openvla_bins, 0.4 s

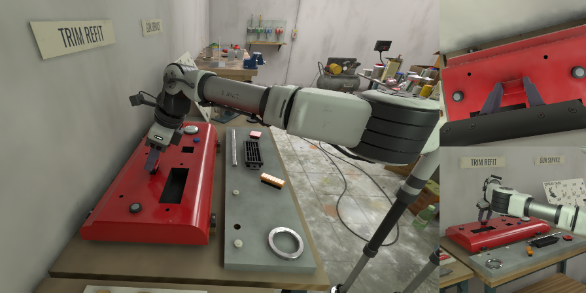R -174 35 562, -43 77 47, 3 -51 86, 41. Base. Camera 1275, 3 -86 -51

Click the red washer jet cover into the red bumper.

127 134 132 128 127 129 74 128 128 128
